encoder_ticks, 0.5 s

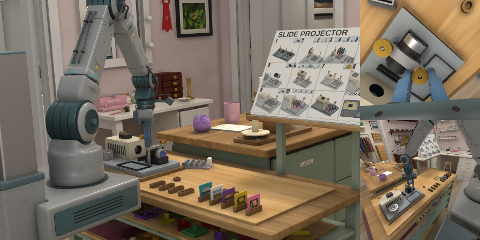R joints -19 31 2 110 -2 40 74, 505 170 121, 0 0 -100, -78 -62 1, 25. Torso joints 511. Base. Camera -792 -1128 505, 74 65 -17, 65 -76 -5
1831,2396,2074,3297,2026,2503,2889,25,511,0,0,2048

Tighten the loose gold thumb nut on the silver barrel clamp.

1740,2398,1959,3298,2121,2503,3329,35,509,0,0,2048
